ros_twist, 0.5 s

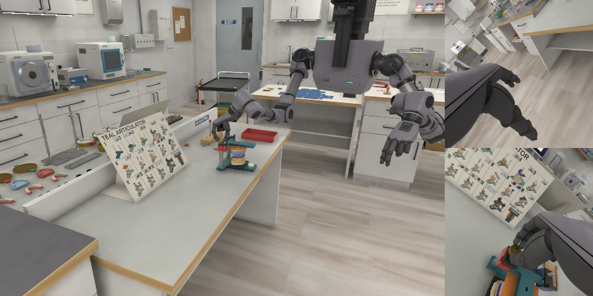R 613 -334 166, 1 -1 -100, 30 -95 1, 18, tips 15 30 124, 22 63 125, 5 63 125, -11 41 61, -27 39 55. L 470 360 214, 0 0 -100, -98 17 0, 96, tips 15 10 124, 26 -103 125, 5 -104 125, -11 -40 66, -27 -37 59. Base. Camera 1635 516 650, -72 -59 -37, -64 77 0

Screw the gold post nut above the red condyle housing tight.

right_twist: {linear: {x: -0.001, y: -0.001, z: 0.000}, angular: {x: -0.02, y: 0.00, z: -1.05}}
right_gripper: {position: 0.003}
right_thumb: {thumb_x: 0.000, thumb_y: 0.000, thumb_z: 0.000}
right_index: {index_x: 0.000, index_y: 0.000, index_z: 0.000}
right_middle: {middle_x: 0.000, middle_y: 0.000, middle_z: 0.000}
right_ring: {ring_x: 0.000, ring_y: 0.000, ring_z: 0.000}
right_little: {little_x: 0.000, little_y: 0.000, little_z: 0.000}
left_twist: {linear: {x: 0.000, y: 0.000, z: 0.000}, angular: {x: 0.00, y: 0.00, z: 0.00}}
left_gripper: {position: 0.096}
left_thumb: {thumb_x: 0.000, thumb_y: 0.000, thumb_z: 0.000}
left_index: {index_x: 0.000, index_y: 0.000, index_z: 0.000}
left_middle: {middle_x: 0.000, middle_y: 0.000, middle_z: 0.000}
left_ring: {ring_x: 0.000, ring_y: 0.000, ring_z: 0.000}
left_little: {little_x: 0.000, little_y: 0.000, little_z: 0.000}
cmd_vel: {linear: {x: 0.000, y: 0.000}, angular: {z: 0.000}}
